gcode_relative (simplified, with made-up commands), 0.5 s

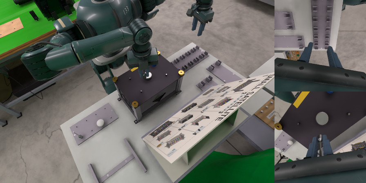R 388 -42 260, 0 -1 -100, 50 86 -1, 15. L 320 351 237, 0 0 -100, -97 23 0, 42. Base. Camera 731 -255 763, -49 23 -84, 57 81 -11

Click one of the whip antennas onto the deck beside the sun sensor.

T1 G91 G1 X19.0 Y97.8 Z-11.8 A0.0 B0.0 C0.0 S0.0
